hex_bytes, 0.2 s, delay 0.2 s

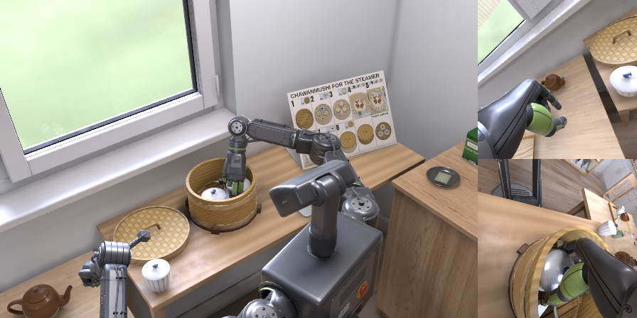R -62 1173 1403, -10 97 20, -9 19 -98, 79, tips 15 -4 125, 24 90 126, 6 89 126, -10 43 56, -22 42 51. L -397 1071 902, 0 100 0, 76 0 -65, 7, tips 15 -31 124, 15 -62 126, 7 -44 74, -10 -40 66, -21 -39 59. Base. Camera 1263, -3 60 80, 100 5 0

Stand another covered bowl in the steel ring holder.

8008008008008008000008057E77F980080F7FB8018137FB8017F28348047EE82E800800800800800800ED2800800800800800800800800800800800800800800800800800800
